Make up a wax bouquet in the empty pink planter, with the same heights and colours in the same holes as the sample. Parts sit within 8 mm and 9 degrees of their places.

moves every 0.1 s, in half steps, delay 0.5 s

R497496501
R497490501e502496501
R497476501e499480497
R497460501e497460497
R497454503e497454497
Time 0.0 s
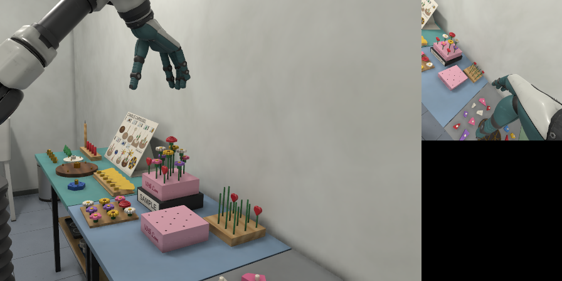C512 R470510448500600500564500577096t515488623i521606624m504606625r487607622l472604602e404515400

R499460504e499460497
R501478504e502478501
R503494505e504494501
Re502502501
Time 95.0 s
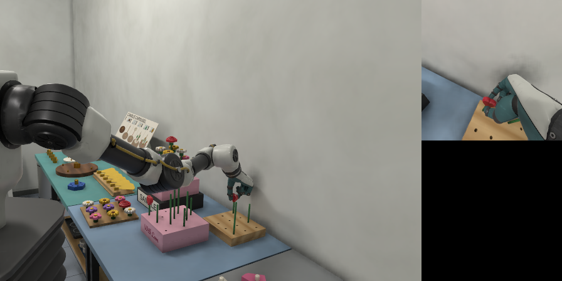C512 R529618562485597521582500557007t515532624i516563625m506544574r490540566l479539559e471568469

Rt500506498i500495498m501500497r500500497l500500498
R496494498t501507498i501494498
R496480498m500500497r500500497l501500497
R498466497m500500497r500500497
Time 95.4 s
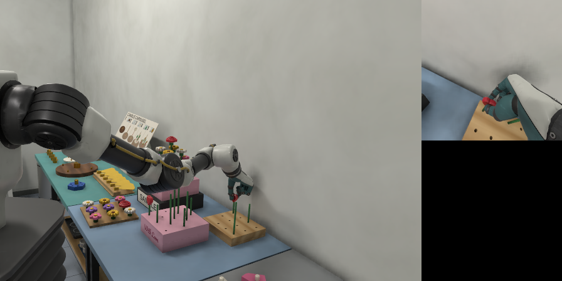C512 R529618562485597521582500557002t515535625i516559626m506544574r490540566l479539559e471568469

R497452495m500500497l500500498
R497442495
R498424497m500500497r500501498l500501498
R498408497
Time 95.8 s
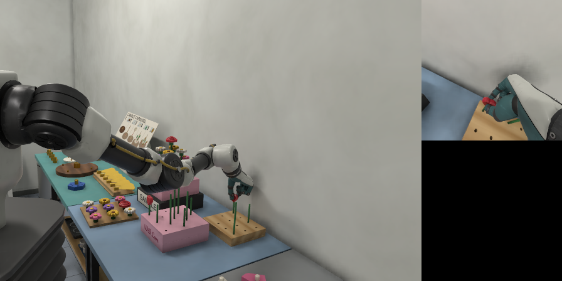C512 R528617562485597521582500557001t515536624i516559625m507544571r490540563l479539557e471569469

R498392497
R498386497r499501499
R496388498
R492390495
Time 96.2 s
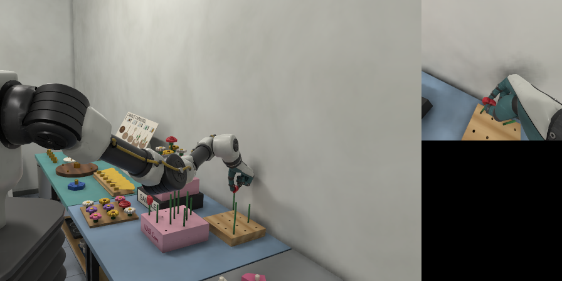C512 R528608562485597521583500557001t515536624i516559625m507544569r490540561l479539555e472569468

R481404481
R467422466
R451446448
R436470434
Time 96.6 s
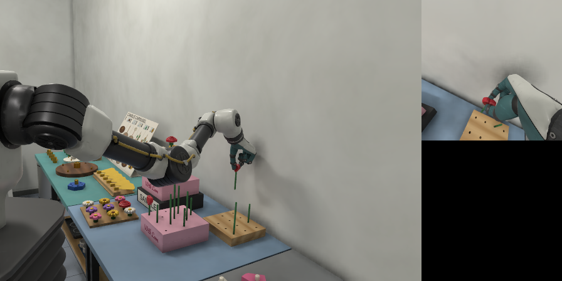C512 R528583562485597522583500557001t515536624i516559625m507544567r490541559l479540554e475561471

R426490426
R419504423
R419514423
R418518421
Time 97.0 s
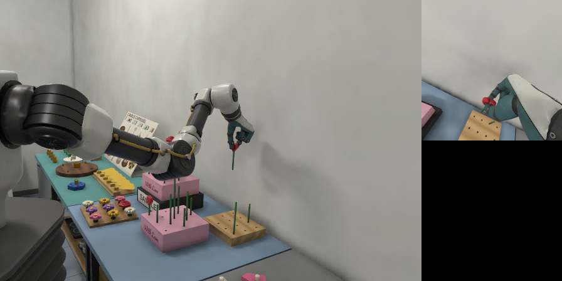C512 R524567557486597522583499556001t515536624i516559625m507544567r490541559l479540554e477560470

R419518423
R419518423
R419522423
R420528425
